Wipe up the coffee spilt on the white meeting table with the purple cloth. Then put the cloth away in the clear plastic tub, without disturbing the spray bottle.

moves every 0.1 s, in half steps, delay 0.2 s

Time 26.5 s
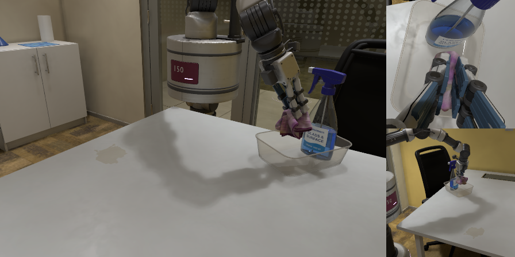C523 R571569440551586504538482409010e525475508

hold
hold
hold
hold
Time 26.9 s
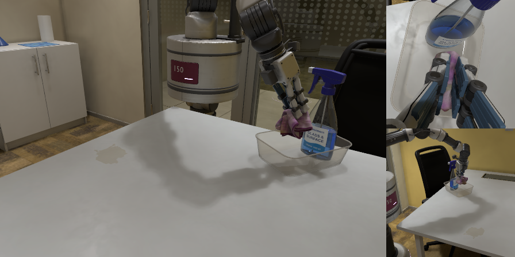C523 R571569440551586504538482409010e525475508

R498516499
R498536499
R500558497
R500570497498498499500
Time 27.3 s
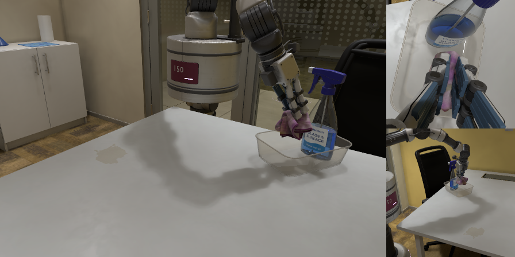C523 R571572440551586504538482409010e525477508

R501578498
R500580497
R500572497
R498558499497500500500
